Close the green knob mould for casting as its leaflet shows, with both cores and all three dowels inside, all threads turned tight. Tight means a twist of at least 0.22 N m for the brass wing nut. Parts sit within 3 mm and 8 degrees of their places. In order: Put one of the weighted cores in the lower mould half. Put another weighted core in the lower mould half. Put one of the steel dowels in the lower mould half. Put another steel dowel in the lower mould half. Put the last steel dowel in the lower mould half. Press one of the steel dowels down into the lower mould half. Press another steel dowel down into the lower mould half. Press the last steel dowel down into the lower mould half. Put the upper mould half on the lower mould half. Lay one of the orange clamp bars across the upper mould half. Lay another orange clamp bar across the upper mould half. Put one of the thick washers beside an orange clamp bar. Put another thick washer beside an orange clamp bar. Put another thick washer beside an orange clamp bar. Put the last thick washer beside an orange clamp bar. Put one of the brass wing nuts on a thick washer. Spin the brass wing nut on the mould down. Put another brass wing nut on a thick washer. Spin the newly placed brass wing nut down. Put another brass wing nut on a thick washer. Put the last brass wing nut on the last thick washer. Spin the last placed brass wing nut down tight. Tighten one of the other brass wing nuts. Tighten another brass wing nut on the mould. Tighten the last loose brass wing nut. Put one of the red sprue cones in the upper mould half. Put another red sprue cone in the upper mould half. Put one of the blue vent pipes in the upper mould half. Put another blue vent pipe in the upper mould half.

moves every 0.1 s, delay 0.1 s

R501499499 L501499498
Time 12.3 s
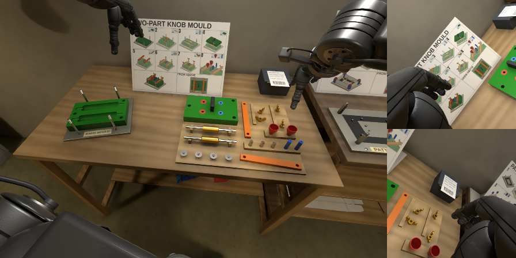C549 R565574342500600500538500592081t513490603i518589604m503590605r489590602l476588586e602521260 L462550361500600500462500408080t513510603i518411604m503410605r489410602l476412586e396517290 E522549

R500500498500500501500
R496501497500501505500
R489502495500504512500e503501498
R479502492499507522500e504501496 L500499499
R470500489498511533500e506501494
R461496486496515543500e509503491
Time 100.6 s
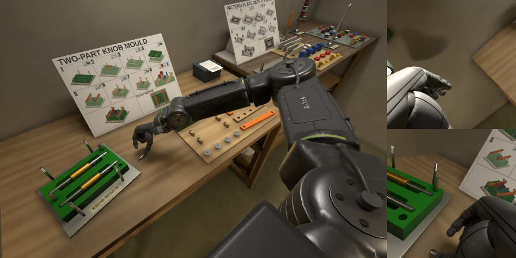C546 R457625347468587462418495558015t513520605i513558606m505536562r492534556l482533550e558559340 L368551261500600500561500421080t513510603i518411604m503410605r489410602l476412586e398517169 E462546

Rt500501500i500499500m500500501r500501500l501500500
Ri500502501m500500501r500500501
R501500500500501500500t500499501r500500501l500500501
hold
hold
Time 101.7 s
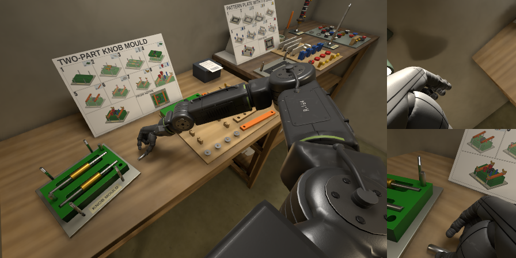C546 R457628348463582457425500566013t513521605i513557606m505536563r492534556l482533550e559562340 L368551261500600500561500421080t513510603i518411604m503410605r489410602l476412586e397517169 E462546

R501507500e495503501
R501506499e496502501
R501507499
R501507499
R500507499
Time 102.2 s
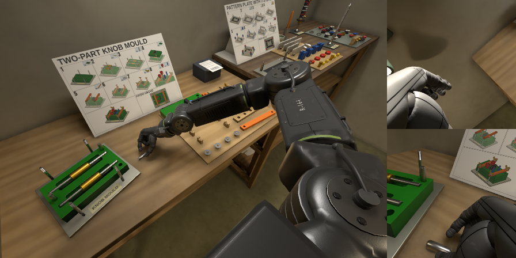C546 R457631348463582457424500565013t513521605i513557606m505536563r492534556l482533550e557561340 L368551261500600500561500421080t513510603i518411604m503410605r489410602l476412586e398517169 E462546

R500507499
R501506499
hold
R501501499
hold
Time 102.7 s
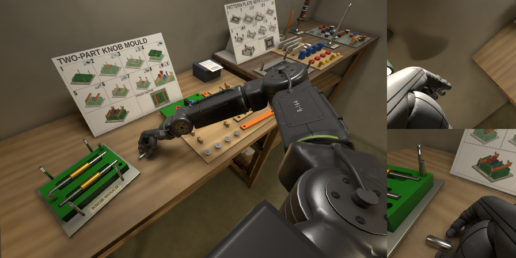C546 R457634348463582457424500565013t513521605i513557606m505536563r492534556l482533550e556562341 L368550261500600500561500421080t513510603i518411604m503410605r489410602l476412586e398517169 E462546

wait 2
Rt500506500i500494500
R500500499500499501500
Rt499506500i500493500
R501500499500500500500t499505500i500493500
Rt499505500i501493500
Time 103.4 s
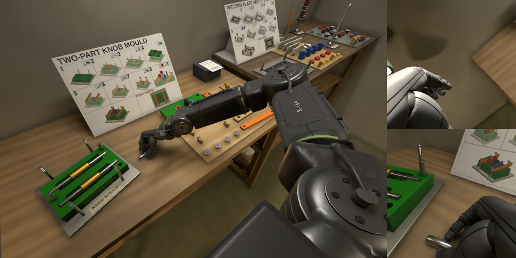C546 R457634348463582456424500565005t513527605i513552606m505536563r492534556l482533550e556563341 L368550261500600500561500421080t513510603i518411604m503410605r489410602l476412586e398517169 E462546

R501500499
Rt500505498i501492497m500500499r500500499l500500499
Rt500508497i501489496m500500497r500500497l500500498
hold
Rt500506498i501494498m500500497l501500498
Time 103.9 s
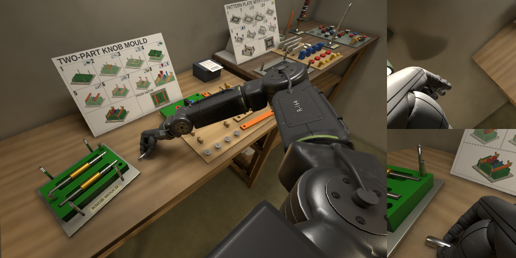C546 R457634348463582457424500565002t513528605i513548606m505537562r492534555l482533549e556562341 L368551261500600500561500421080t513510603i518411604m503410605r489410602l476412586e398517169 E462546

Rt500505498i501495498m500500497r500500498l501500498
hold
Rt500506498m500500498r500501498l500501499
hold
R501495499
R501488499
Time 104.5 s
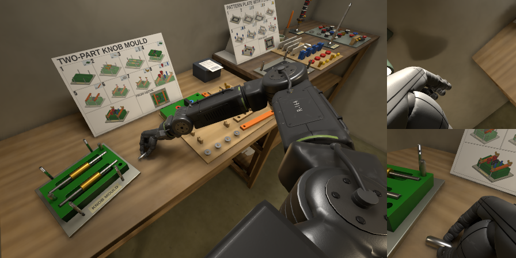C546 R457634348463582457424500565002t513528604i513548606m505537557r492534551l482533546e556562341 L368550261500600500561500421080t513510603i518411604m503410605r489410602l476412586e398517169 E462546

R500481499
R500477499
R500479499
R501486499
hold
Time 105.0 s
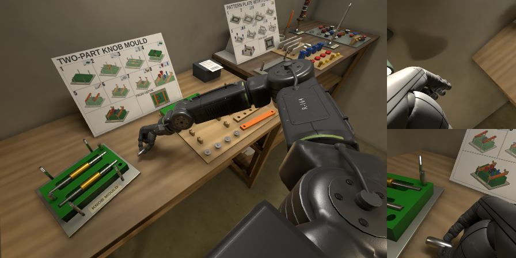C546 R457627348463582457424500565002t513528604i513548606m505537557r492535551l482534546e558560340 L368550261500600500561500421080t513510603i518411604m503410605r489410602l476412586e398517169 E462546

hold
hold
R504486501504501497500t502506499
R510474504508501494500
R527468513514502489500
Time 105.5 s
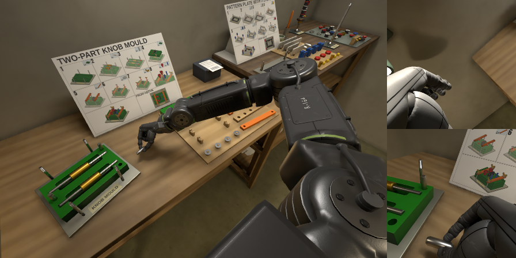C546 R458625348464583457424500565002t513528604i513548606m505537557r492535551l482534546e559559340 L368550261500600500561500421080t513510603i518411604m503410605r489410602l476412586e398517169 E462546

R545473521517503486500e532482489
R559482529519504484500e541485484
R566490533520504484500t501507498i501493498l500500499e543491481
R569496534520503483500t501508498m500500499r500500499
R569497534519503483500t501509497i501492497
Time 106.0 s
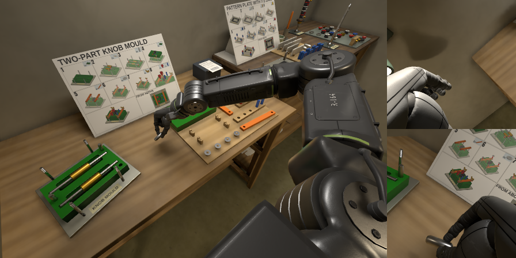C546 R475616358479596480427499568002t514528605i513548606m505537557r492535551l482534546e572552335 L368551261500600500561500421080t513510603i518411604m503410605r489410602l476412586e397517169 E462546

R569498534519503482500m500501498r499501498l500501499
R569498534519504482500
R569499534520504482500l500501499
R569499534519504482500m500500499
R569499534519504481500
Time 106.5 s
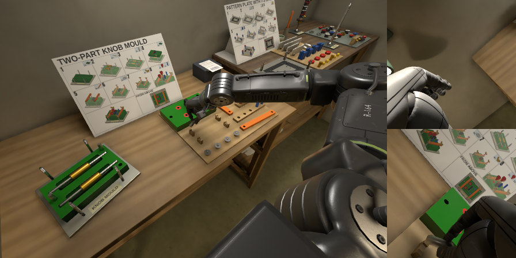C546 R505615373503600507430497571002t514528604i513548606m505538555r491535549l482535545e588555325 L368551261500600500561500421080t513510603i518411604m503410605r489410602l476412586e397517169 E462546

R569499535519504481500
R569499535519504481500
R569499534519503481500
R569499534519503481500
R568501533518504480500
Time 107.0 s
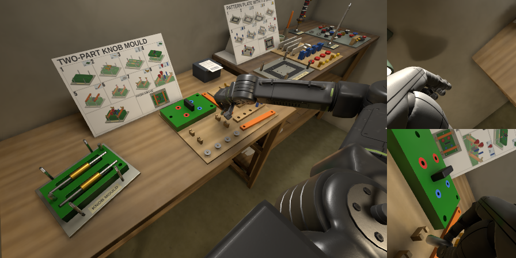C546 R534614389529590533433495574002t514528604i513548606m505538554r491535549l482535544e597558316 L367551261500600500561500421080t513510603i518411604m503410605r489410602l476412586e397517169 E462546

R562505531518504480500e507505490
R554510527518504480500
R540517520518504480500
R526522512517503481500
R513518505512502486500
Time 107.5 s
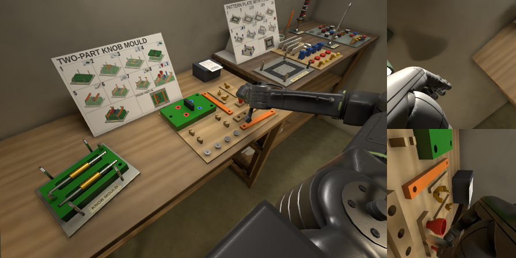C546 R557615401551570549435494576002t514528604i513548606m505538554r491535549l482535544e600560312 L367550261500600500561500421080t513510603i518411604m503410605r489410602l476412586e397517169 E462546

hold
R501503499503500498500t500506498i501494498
Rt500505499i501495499m500499501r500500501l501499501
Rm500499502
hold
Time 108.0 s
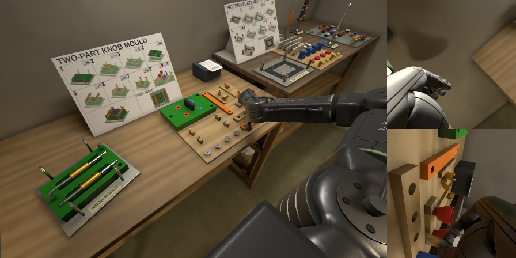C546 R563620403562555556436493577002t514528604i513548606m505538554r491535549l482535544e598560315 L367550261500600500561500421080t513510603i518411604m503410605r489410602l476412586e397517169 E462546

R500499500r500499501l500500501
R500500500498500498500
R500501500496500496500
R501503500495499496500
R501504500
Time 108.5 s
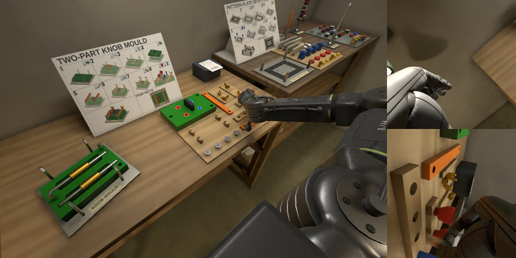C546 R562621403562555556436495577002t513528605i514548606m505537556r491534550l482534546e597560316 L367550261500600500561500421080t513510603i518411604m503410605r489410602l476412586e397517169 E462546

R500505499
R500506499500500499500
R500507499
R500507499
R500507499
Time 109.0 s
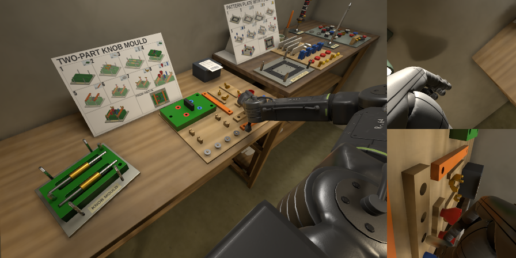C546 R563623404564555554435499576002t513528605i514548606m505537556r491534550l482534546e596560317 L367550261500600500561500421080t513510603i518411604m503410605r489410602l476412586e397517169 E462546

R500506499
R500506499
R500504499
hold
hold
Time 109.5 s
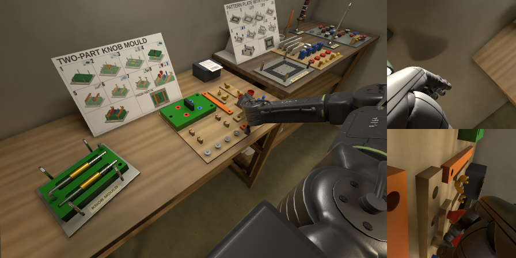C546 R563626404564555554435499576002t513528605i514548606m505537556r491534550l482534546e595560318 L367550261500600500561500421080t513510603i518411604m503410605r489410602l476412586e397517169 E462546

hold
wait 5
R500498499t500504499i500496499
Rt500501500i500499500
Rt500499500i500501500
Rt500498500i500501500
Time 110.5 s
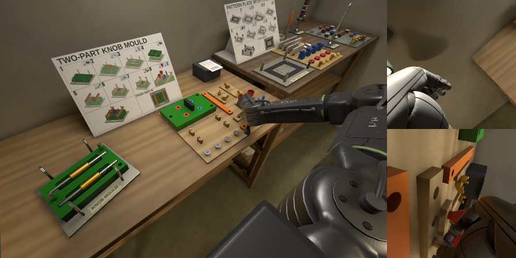C546 R563626404564555554435499576003t513527605i513549606m505537556r491534550l482534546e595560318 L367550261500600500561500421080t513510603i518411604m503410605r489410602l476412586e397517169 E462546

R500496499t500498500i500502500
R500492499t500497500i500503500
R500479499t500496500i500506500m500500502r500500501l500500501
R500469499t499498499i499505499r500500502l500499502
R500472499i499503499r500500503l501499502
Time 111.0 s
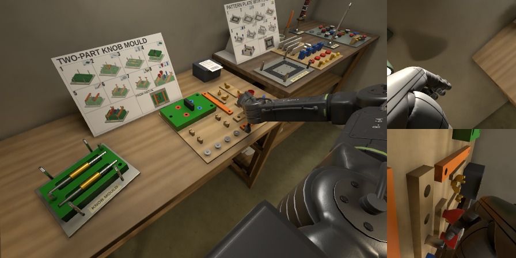C546 R562623404564555554435499576009t513523605i513554606m505537558r491534551l482534546e596560317 L367550261500600500561500421080t513510603i518411604m503410605r489410602l476412586e397517169 E462546

Rt500501500m500500502l501499502
Rr500500502
Rm500500502r500500502l500500502
Ri500499500m500500502
hold
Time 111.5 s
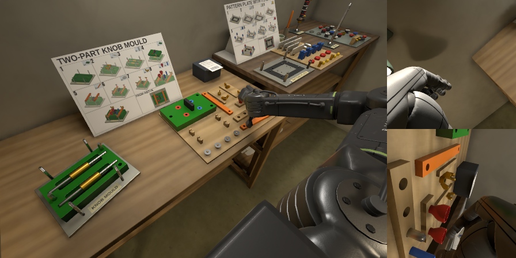C546 R562617404564555554435499576010t513524605i513556605m505537560r491534555l482533550e598559315 L367550261500600500561500421080t513510603i518411604m503410605r489410602l476412586e397517169 E462546

Rt500499500i500501500m500500502
Rt499492501i500510501m499501510
Rt499480502i502521502m498509528
Rt500471500i505528500m497536540
Rt501474497i507521498m499549532
Ri505513497m502539514
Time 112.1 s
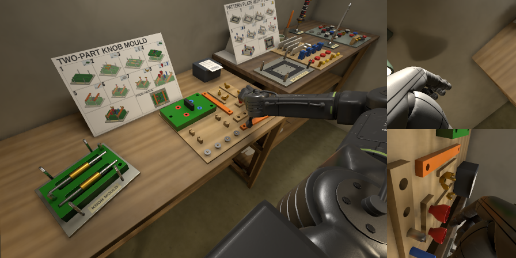C546 R562617404564555554435499576055t512501606i516580607m503556599r491534555l482533550e598559315 L367550261500600500561500421080t513510603i518411604m503410605r489410602l476412586e397517169 E462546

Rm503523501
Rt500497499i501503499
hold
Rm500501500
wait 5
R502494500493501508500t500508501i500494501m500496500
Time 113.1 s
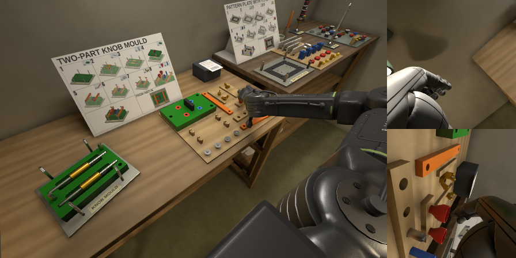C546 R562617404564555554435499576081t513489603i520589604m505589605r491534555l482533550e598559315 L367550261500600500561500421080t513510603i518411604m503410605r489410602l476412586e397517169 E462546

R502488500486501516500t500514501i500488501m500491500
R504484501480502524500t500516501i500486501m500488500
R504484502477502527500t500513500i500488500m500488500
R505488503476502530500t500513500i500489500m500488500
R506493504475501531500t500507500i500490500m500488500
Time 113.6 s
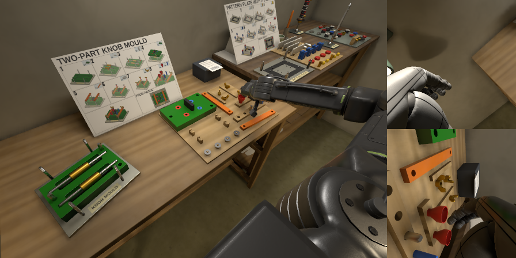C546 R563614404550576540437500578057t513506604i520574606m505577605r491534555l482533550e600559312 L367550261500600500561500421080t513510603i518411604m503410605r489410602l476412586e397517169 E462546

R506499504475501531500t500506500i500495500m500493500
R505504504476501530500i500496500m500495500
R503508502480501527500i500498500m500499500
R501510501484501522500t500506499i500496499m500497499r500500499l500500499
R501508500490501514500t499500500i500499500m500499500r500499500l501500500
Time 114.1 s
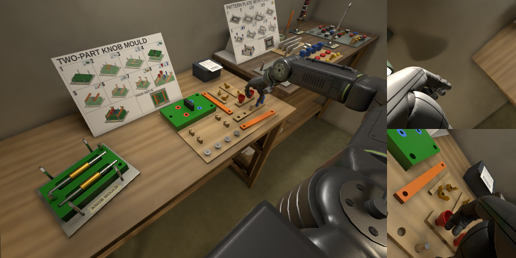C546 R564615405512599508438501579037t513515604i520564606m505566605r491534555l482533550e598558315 L367550261500600500561500421080t513510603i518411604m503410605r489410602l476412586e397517169 E462546

Rt500499500m500499500
Ri500501500r500500501
hold
hold
R499507498501500500500t500502500i500498500m500498500
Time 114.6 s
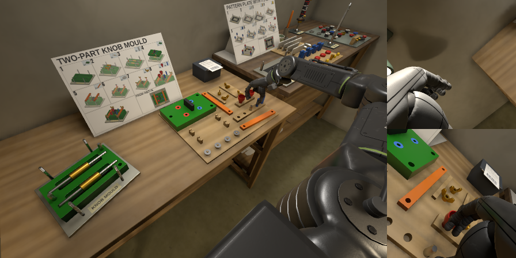C546 R564617405500600499439500579036t513515604i520563605m505564605r491534556l483533550e596558317 L367550261500600500561500421080t513510603i518411604m503410605r489410602l476412586e397517169 E462546

R499516498t500505500i500496500m500496500
R499521498i500496500m500496500
R500520498501500499500t500504500i500496500m500496500
R500515499t500503500i500496500m500496500
R500510498t500503500i500496500m500496500
